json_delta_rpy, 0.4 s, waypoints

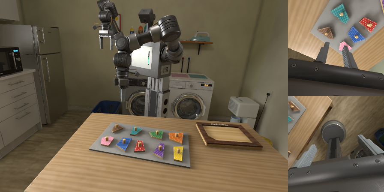R 360 -140 474, 0 0 -100, 0 -100 0, 110. L 541 241 228, 0 0 -100, 55 83 0, 36. Base. Camera 1127 900 543, -72 -62 -32, -66 75 5

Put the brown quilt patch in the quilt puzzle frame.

{"right": {"position": {"x": -0.2, "y": -0.4, "z": -0.2}}, "left": {"position": {"x": -4.9, "y": -53.6, "z": -165.2}, "rotation": {"roll": -0.3, "pitch": -0.3, "yaw": -22.9}}}
